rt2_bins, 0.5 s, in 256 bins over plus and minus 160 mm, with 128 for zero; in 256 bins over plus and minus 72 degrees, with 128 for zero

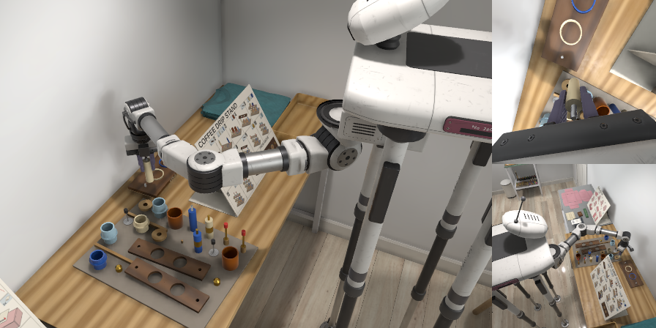R 834 -14 158, -1 -1 -100, -87 -49 1, 24. Base. Camera 217 1004 1126, 20 -74 -64, -96 -28 1

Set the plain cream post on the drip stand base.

0 160 100 108 128 128 144 253 128 128 128
